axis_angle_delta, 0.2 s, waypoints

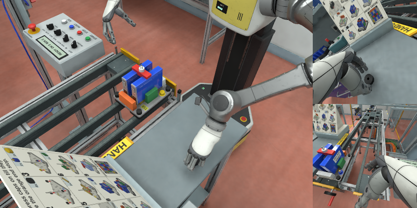R 564 -228 173, -25 46 -85, 96 -1 -29, 104, tips 9 -10 133, 25 112 135, 7 113 135, -11 113 131. L 693 361 34, 0 0 -100, -97 -26 0, 45, tips 14 -20 134, 26 -81 136, 7 -82 135, -11 -43 71. Base. Camera 1049 573 815, -41 -48 -78, -77 64 0

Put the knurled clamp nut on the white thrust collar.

right position: 0.0 0.0 0.0
left position: 0.1 -0.1 -1.1; rotation: -0.21 -0.28 0.94 0.2; gripper: 4.5; thumb: 0.0 -0.1 0.0; index: 0.0 0.1 0.0; ring: 0.0 0.0 0.0
base: 0.0 0.0 0.0
